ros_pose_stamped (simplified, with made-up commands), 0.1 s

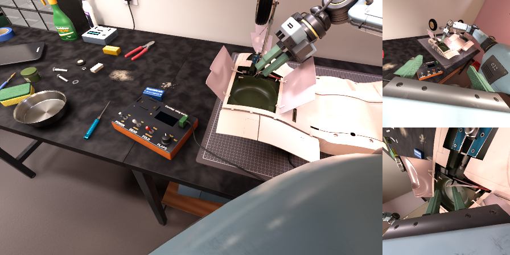R 378 -468 1013, 28 59 -76, -22 -73 -65, 28. L 440 130 1273, -15 -94 -30, -99 14 6, 110. Camera 86 -41 1325, 54 -34 -77, -53 -85 0
right_pose: {position: {x: 0.3783, y: -0.4677, z: 1.0128}, orientation: {x: -0.925, y: 0.154, z: -0.094, w: 0.334}}
right_gripper: {position: 0.0280}
left_pose: {position: {x: 0.4397, y: 0.1302, z: 1.2734}, orientation: {x: 0.542, y: -0.599, z: 0.369, w: 0.460}}
left_gripper: {position: 0.1100}

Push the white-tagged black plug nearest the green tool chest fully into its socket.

right_pose: {position: {x: 0.3780, y: -0.4681, z: 1.0123}, orientation: {x: -0.925, y: 0.154, z: -0.094, w: 0.333}}
left_pose: {position: {x: 0.4397, y: 0.1301, z: 1.2735}, orientation: {x: 0.542, y: -0.598, z: 0.369, w: 0.460}}
